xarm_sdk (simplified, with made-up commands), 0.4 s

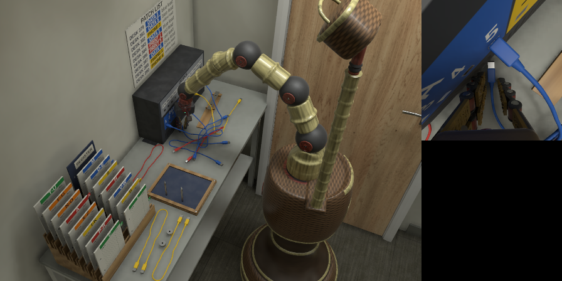R 656 -231 823, 16 -15 -98, -83 -55 -5, 22. Camera 165 1292 2308, 15 -69 -71, -98 -22 0
arm.set_servo_cartesian([656.3, -231.0, 823.3, -177.0, -12.2, -57.2])
arm.set_gripper_position(141)

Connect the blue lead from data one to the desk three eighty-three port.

arm.set_servo_cartesian([656.0, -230.8, 821.5, -177.1, -12.3, -57.2])
arm.set_gripper_position(0)
